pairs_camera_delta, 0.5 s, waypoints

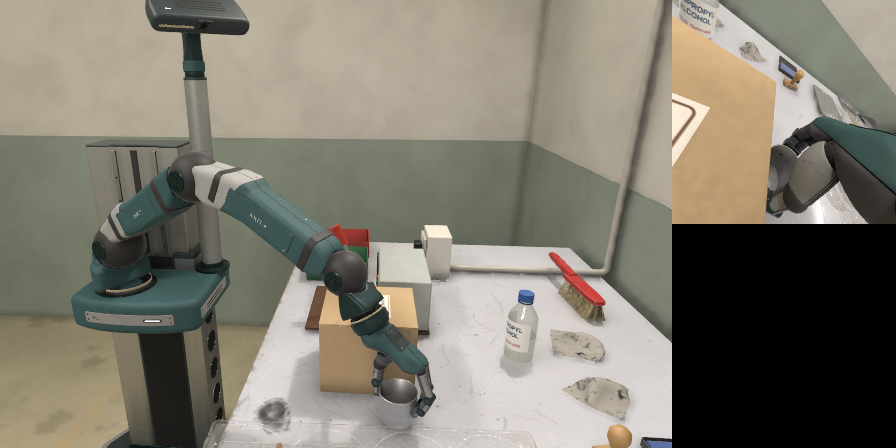R 109 296 783, -5 94 34, 85 22 -48, 56, tips 15 7 125, 21 78 125, 4 78 125. Camera 582, 0 -95 -32

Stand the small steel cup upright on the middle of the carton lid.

position x=-5 y=-145 z=-36 rotation rx=+0.1 ry=-0.5 rz=-0.1 grip=-15 thumb thumb_x=+1 thumb_y=+13 thumb_z=+0 index index_x=-1 index_y=-9 index_z=-1 middle middle_x=+0 middle_y=-4 middle_z=-1
